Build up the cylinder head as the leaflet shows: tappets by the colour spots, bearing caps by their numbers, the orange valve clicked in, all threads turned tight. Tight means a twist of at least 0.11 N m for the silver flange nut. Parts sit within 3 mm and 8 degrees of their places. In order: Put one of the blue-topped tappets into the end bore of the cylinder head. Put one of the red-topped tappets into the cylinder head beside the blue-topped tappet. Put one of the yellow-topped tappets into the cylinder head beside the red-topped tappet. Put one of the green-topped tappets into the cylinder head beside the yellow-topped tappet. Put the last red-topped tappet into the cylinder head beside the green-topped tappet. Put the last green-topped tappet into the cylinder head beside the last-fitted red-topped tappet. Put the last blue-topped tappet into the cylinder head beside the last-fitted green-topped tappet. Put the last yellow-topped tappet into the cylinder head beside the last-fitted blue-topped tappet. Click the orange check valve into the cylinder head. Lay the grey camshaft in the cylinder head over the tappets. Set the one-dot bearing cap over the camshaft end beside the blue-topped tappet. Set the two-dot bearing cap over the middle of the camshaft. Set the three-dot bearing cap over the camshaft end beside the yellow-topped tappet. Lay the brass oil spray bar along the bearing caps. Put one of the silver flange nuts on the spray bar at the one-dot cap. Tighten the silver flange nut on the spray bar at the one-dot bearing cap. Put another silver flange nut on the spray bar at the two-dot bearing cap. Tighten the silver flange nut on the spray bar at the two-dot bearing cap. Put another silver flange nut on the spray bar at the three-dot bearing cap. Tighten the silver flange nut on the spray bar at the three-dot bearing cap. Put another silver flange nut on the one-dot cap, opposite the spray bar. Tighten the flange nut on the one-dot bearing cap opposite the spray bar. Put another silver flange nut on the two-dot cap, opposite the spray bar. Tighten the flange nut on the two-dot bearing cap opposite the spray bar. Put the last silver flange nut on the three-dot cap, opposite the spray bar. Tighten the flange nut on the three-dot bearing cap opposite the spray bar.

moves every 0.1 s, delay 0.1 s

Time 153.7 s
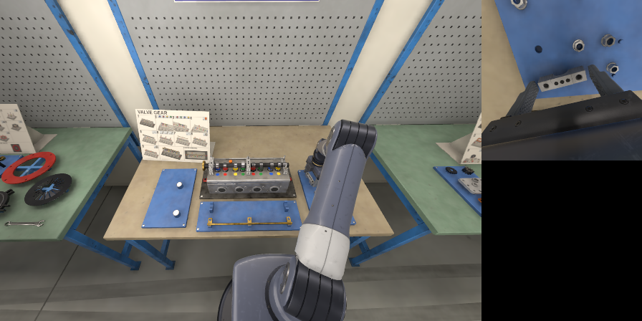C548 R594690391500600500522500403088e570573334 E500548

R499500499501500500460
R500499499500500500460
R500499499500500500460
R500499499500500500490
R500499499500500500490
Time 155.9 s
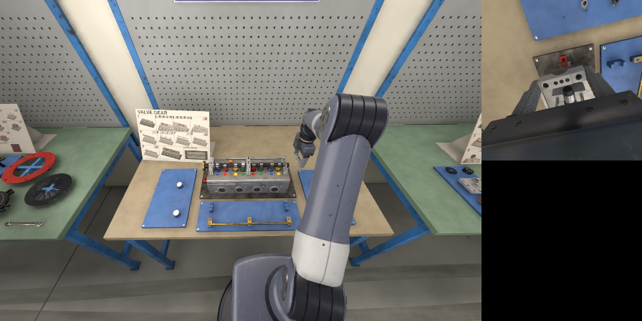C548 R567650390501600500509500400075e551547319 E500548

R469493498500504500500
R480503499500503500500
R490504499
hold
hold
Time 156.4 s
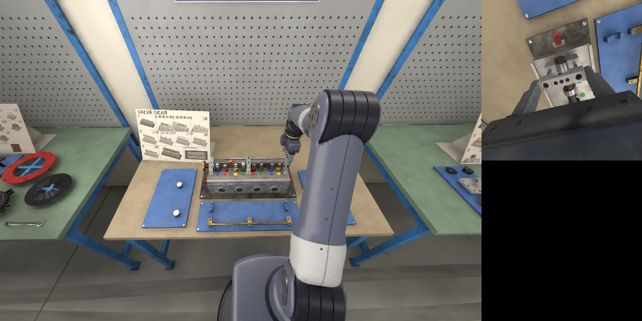C548 R552646389500600500503500400075e545544316 E500548

hold
hold
hold
R502500499
hold
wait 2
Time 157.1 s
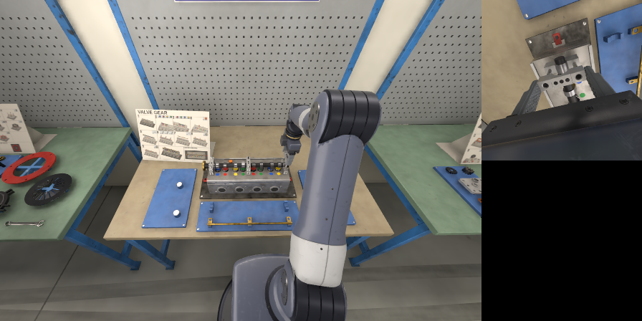C548 R553646389500600500503500400075e545544316 E500548

R500500499
R500502499
R500504499
R500505499
R501504499
R501504499
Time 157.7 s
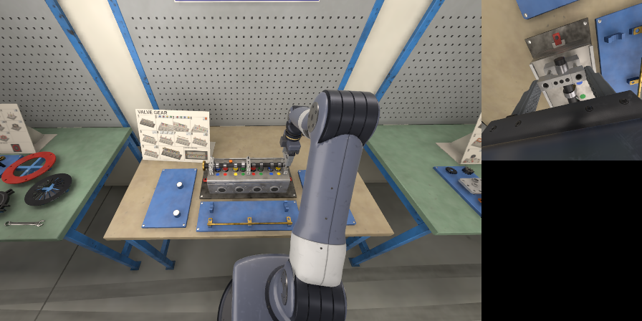C548 R553648389500600500503500400075e545545317 E500548

R501505499
R501505499
R501505499
R501505499
R501504499
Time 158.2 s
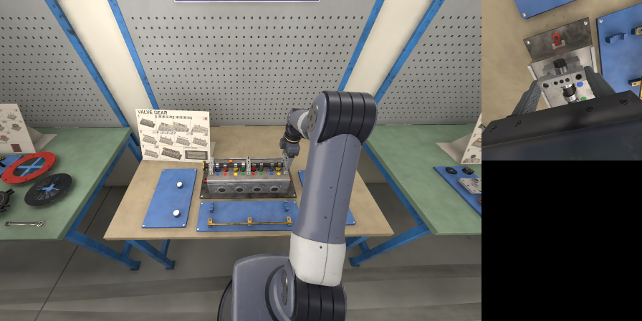C548 R553651389500600500502500400075e545546318 E500548

R501504499
R501504499
R501504499
R501504499
R501505499
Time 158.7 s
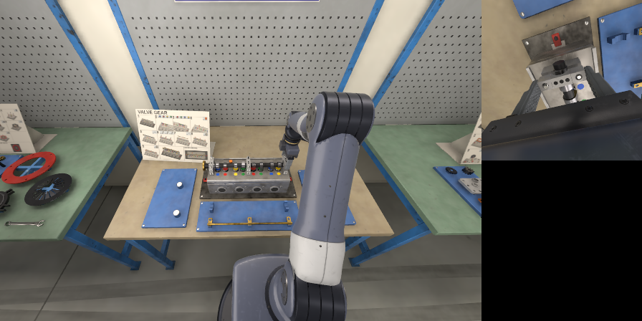C548 R553654389500600500502500400075e545547319 E500548

R501505499
R501504499
R501504499
R501504499
R501503499
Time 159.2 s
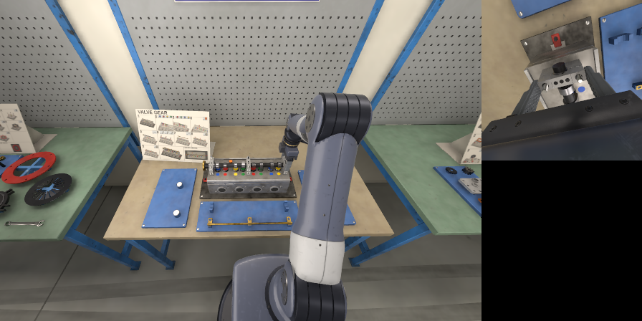C548 R553657389500600500503500400075e546548321 E500548

hold
hold
R501501499
R501500499499500500513
hold
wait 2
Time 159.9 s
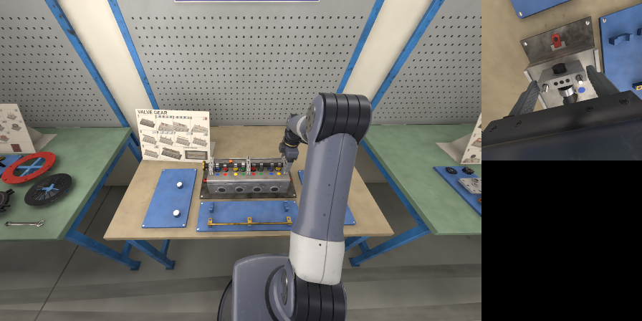C548 R553657389499600500502500400087e546548321 E500548

R500497499
R499487499
R497477496500500500492
R489476484
R479480470500499500489
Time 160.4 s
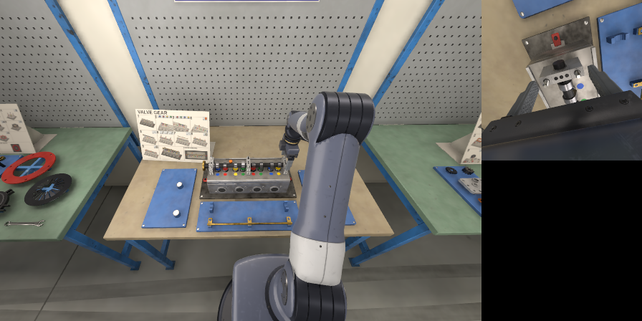C548 R552652388500600500503500400082e545546318 E500548

R472489461
R469499457500499500492
R470509458
R471516460500499500492
R473522462
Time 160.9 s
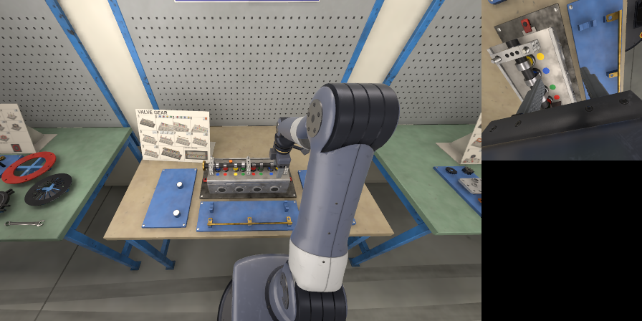C548 R538648368500600500504500400063e538535304 E500548

R473526462500499500493
R473527462
R474526462499499500492
R474527462
R474527464500499501493
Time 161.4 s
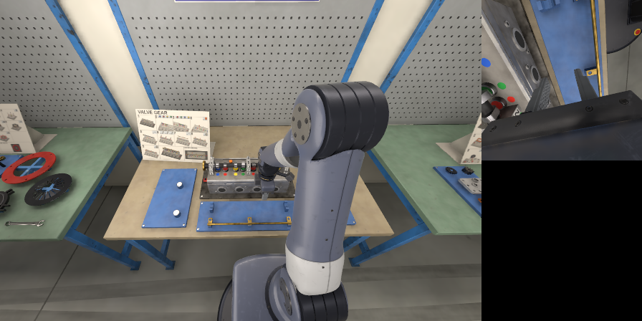C548 R522663347501600500506500400040e531534301 E500548

R474526464
R476524466500499500497
R482519473
R488513481
R494506490
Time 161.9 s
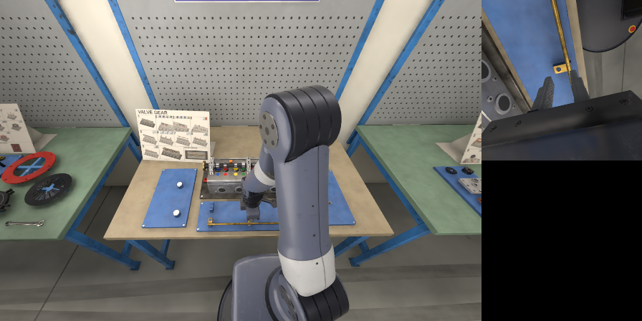C548 R509676329501600500508500400030e520538304 E500548

hold
hold
hold
hold
hold
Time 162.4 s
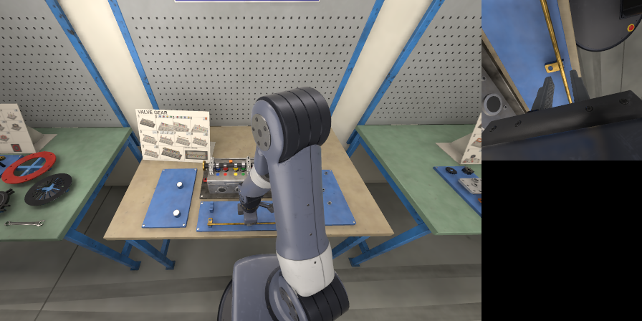C548 R507678327500600500508500400030e518539305 E500548

R495506500500502500500
R490512499500504500500
R491515499500503500500
R495515499500502501500
R498514499
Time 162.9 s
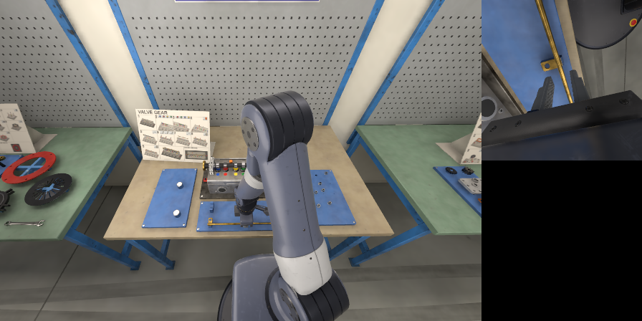C548 R504684327500600500503500400030e514542308 E500548

R500512500
R501508500
hold
hold
R501500499500500500470
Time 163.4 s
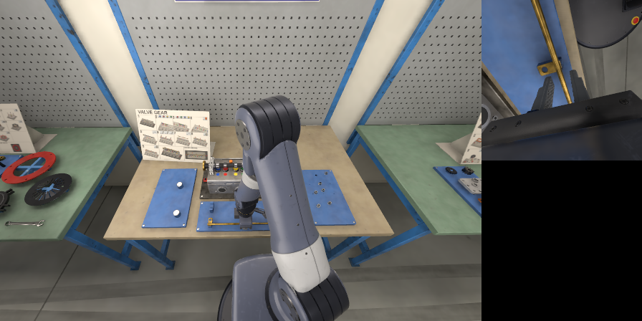C548 R504688327499600500503500400030e511546313 E500548

hold
hold
R500499500
hold
hold
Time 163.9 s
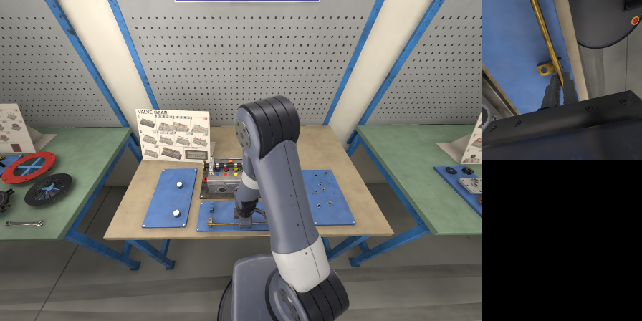C548 R503688327500600500503500400008e511547313 E500548

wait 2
R501488502
R501475506
R501466517
R500464529
R500463537
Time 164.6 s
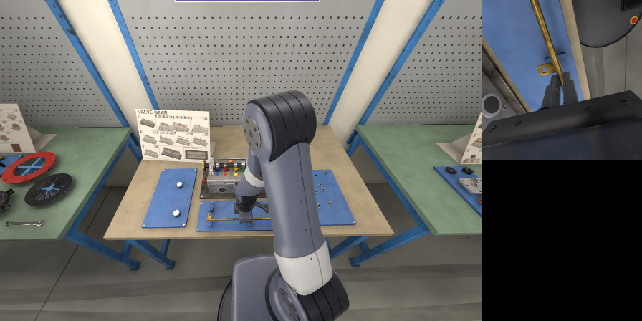C548 R503679330500600500503500400008e516540307 E500548

R500464539
R500465540
R500465541
R500465540
R500465541
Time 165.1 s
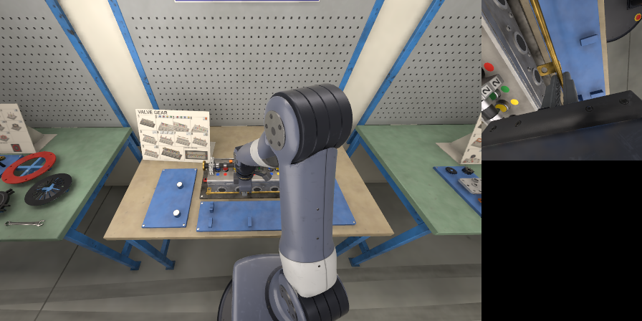C548 R503659352500600500503500400008e523536301 E500548

R500471544
R500479547
R500489548
R500496547
R501501537
